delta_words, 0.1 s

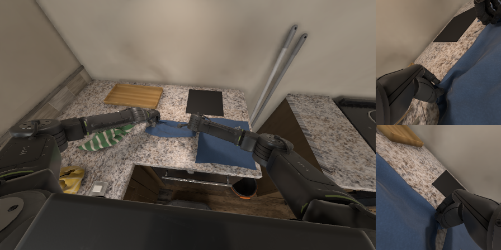R 32 616 442, 0 100 8, 7 -8 99, 0, tips 11 42 100, 14 50 105, 2 47 104, -11 44 102, -23 45 92. L -186 613 467, 3 100 7, -36 8 -93, 0, tips 14 -39 102, 17 -49 107, 2 -41 103, -10 -38 102, -23 -41 92. Base. Head 6 54. Camera 1541, 0 81 58, 100 0 0

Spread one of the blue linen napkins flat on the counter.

R left 1 up 28 tipaway 0t505521487i503481492m502493497r500500500l500500500 L left 1 up 25 away 1 tipaway 0t503474484i500524489m502506497r500500500l500500500 B500500500
